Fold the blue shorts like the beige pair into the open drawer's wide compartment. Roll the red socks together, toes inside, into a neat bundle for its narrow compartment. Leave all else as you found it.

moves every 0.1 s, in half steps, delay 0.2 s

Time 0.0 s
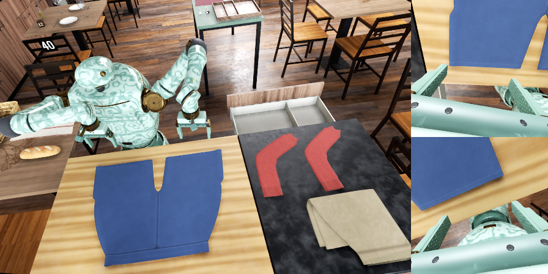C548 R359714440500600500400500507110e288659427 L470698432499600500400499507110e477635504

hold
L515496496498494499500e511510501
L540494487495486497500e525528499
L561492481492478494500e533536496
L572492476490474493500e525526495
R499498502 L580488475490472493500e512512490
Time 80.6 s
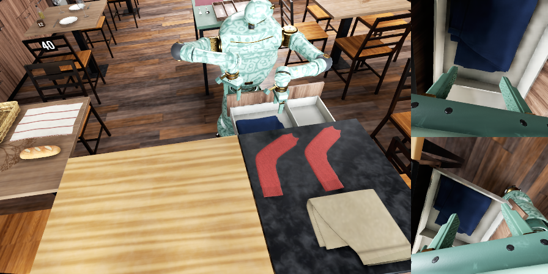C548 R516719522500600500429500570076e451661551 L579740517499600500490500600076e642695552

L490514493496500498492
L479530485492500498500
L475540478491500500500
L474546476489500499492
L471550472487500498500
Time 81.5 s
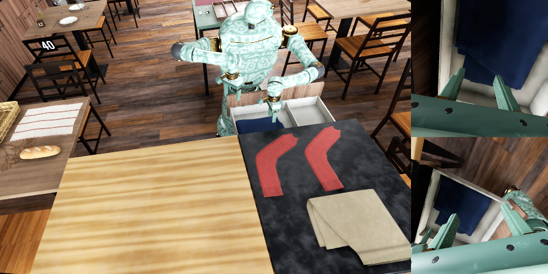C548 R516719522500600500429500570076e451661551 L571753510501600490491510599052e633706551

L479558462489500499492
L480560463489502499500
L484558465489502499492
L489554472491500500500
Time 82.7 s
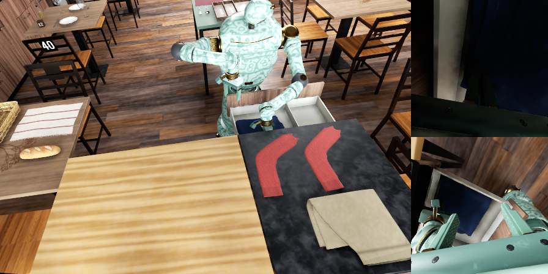C548 R516719522500600500429500570076e451661551 L563786493503597475491526596004e617724554

hold
L506504496
L513510491499500502500
L517510493
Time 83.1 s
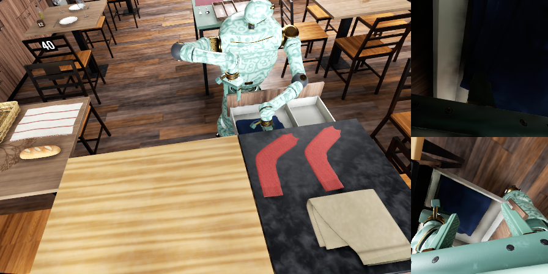C548 R516719522500600500429500570076e451661551 L563787493503597475491525596000e616724554

L520506496
L521502499
L520502501
L521502502
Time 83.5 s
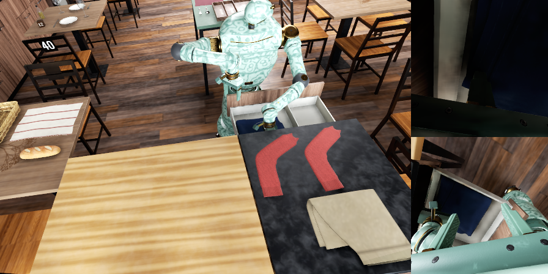C548 R516719522500600500429500570076e451661551 L567789492502597474491526596000e618724554

L521500504
hold
L504500502
hold
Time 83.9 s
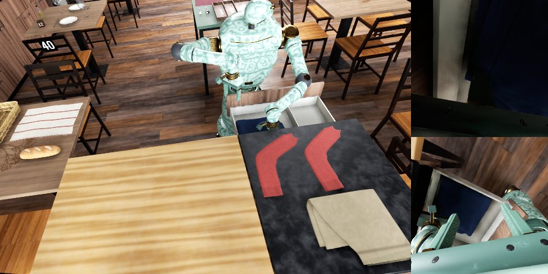C548 R516719522500600500429500570076e451661551 L571789492502597474491526596000e622725555

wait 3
L500500500
L502504501
L502506501
L502506501
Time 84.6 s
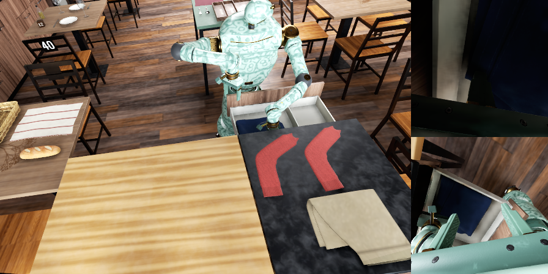C548 R516719522500600500429500570076e451661551 L572790492502597474491526596000e623725555

L499506502
L499506502498498499500
L502506501
L502506501
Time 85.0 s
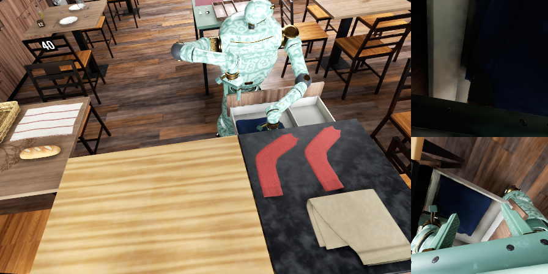C548 R516719522500600500429500570076e451661551 L572791492502597474491526596000e622726556

L502508501
L502510501
L502512501
L500498500
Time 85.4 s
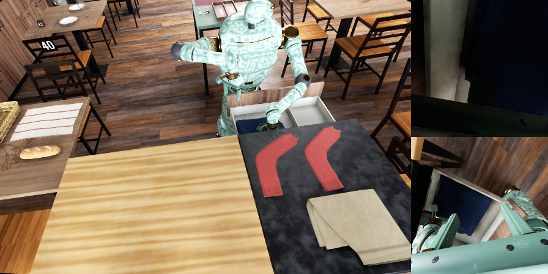C548 R516719522500600500429500570076e451661551 L572792492503596474490527596000e622726556

hold
L500502500
hold
hold
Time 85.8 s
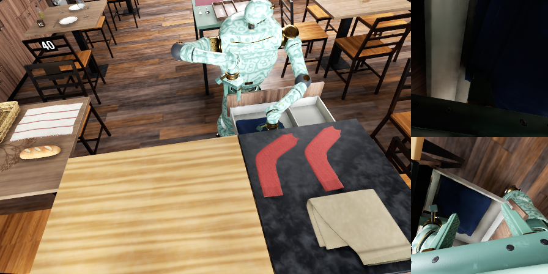C548 R516719521500600500429500570076e451661551 L572792492503596474490526596000e622726556

hold
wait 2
L503478504500502500540
L504456506502502501540
L506442510502500501540
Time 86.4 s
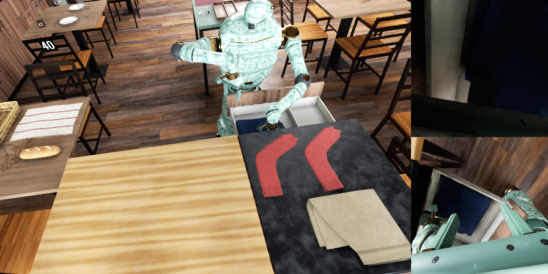C548 R516719522500600500429500570076e451661551 L572791492503596474491526596000e622726556

L509434513503500499540
L512430520506500501537
L518428527506500501500
L521426530506500501500
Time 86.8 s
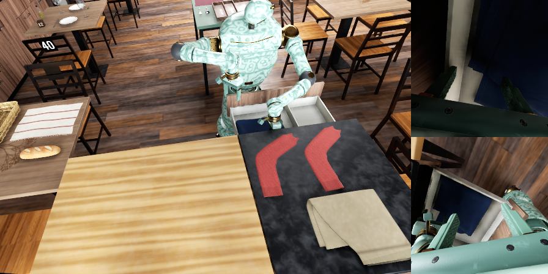C548 R516719522500600500429500570076e451661551 L574778494502597475491525597089e627722555

L522422531509500500500
L525420526511498501500
L528420521510494503500
L530420515511490505500
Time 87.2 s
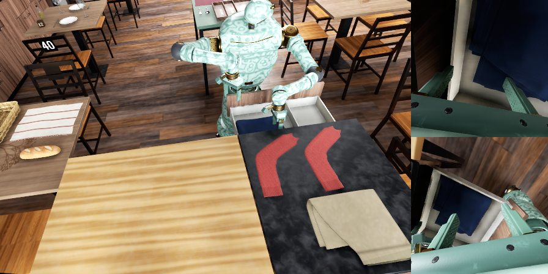C548 R516719522500600500429500570076e451661551 L578762501502598481491519598090e636714554

L529422513512484508500
L530424508511482510500
L530426506511484510500
L530430506510484507500
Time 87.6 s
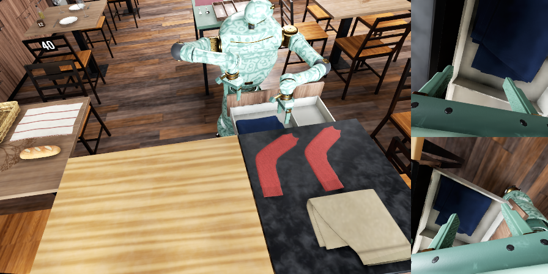C548 R516719522500600500429500570076e451661551 L584747504499599487483513598090e643703554

L529436505510486507500
L528442503508486506500
L523452503506488505500
L513472502
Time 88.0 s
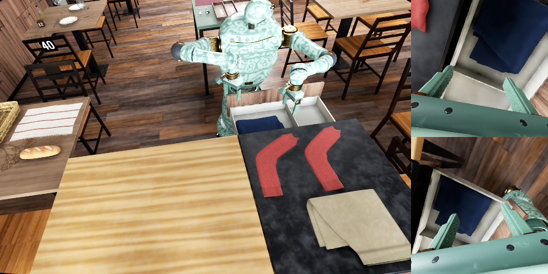C548 R516719522500600500429500570076e451661551 L592730505493600495470503595090e648692555

hold
hold
hold
L500496491502508496492
L499492479502516492500
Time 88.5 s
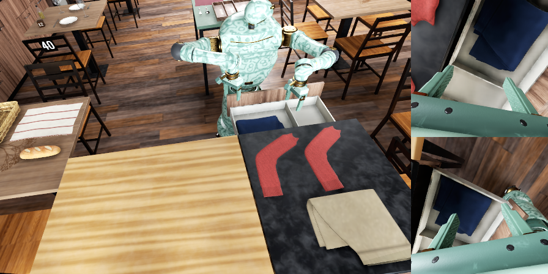C548 R516719522500600500429500570076e451661551 L594725505491600497466500594090e650688556

L496490473499522488492
L496488473500524487500
L496490471500524487492
L496492469498526486500
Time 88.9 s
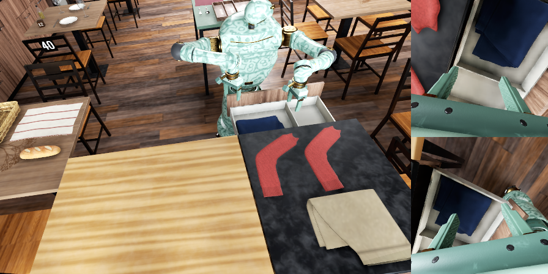C548 R516719521500600500429500570076e451661551 L594724501496600498476501597074e644686553

L495492466499528484492
L494492463499530484500
L492494462499532484492
L492496462500532482500
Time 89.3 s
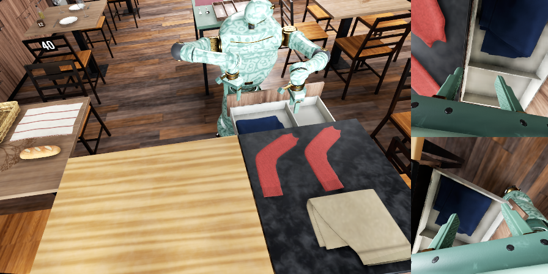C548 R516719522500600500429500570076e451661551 L593723494507600498496502600058e634684549

L492498462498532481500
L491498464497532483500
L492498462496534482500
L491500460493534483500
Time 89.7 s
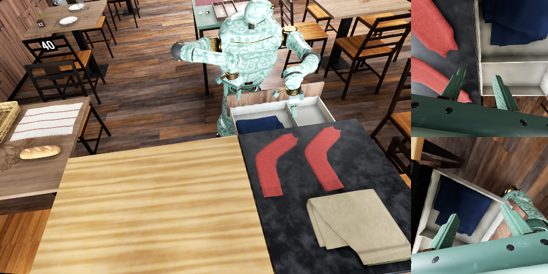C548 R516719522500600500429500570076e451661551 L591722486518598496518501598050e620684546

L488506461491534487500
L488512462488532487500
L488518462488532487500
L486522462488532487500
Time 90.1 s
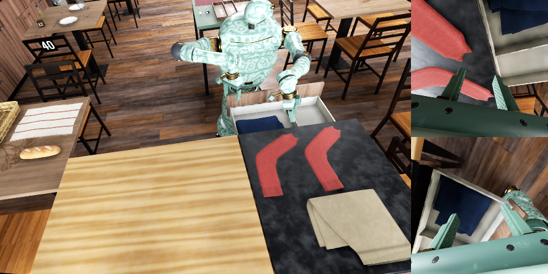C548 R516719522500600500429500570076e451661551 L589722476528595485545500589050e609685546

L487524464488530487500
L487526469490528488500
L486526470491528491500
L487524473491526491500
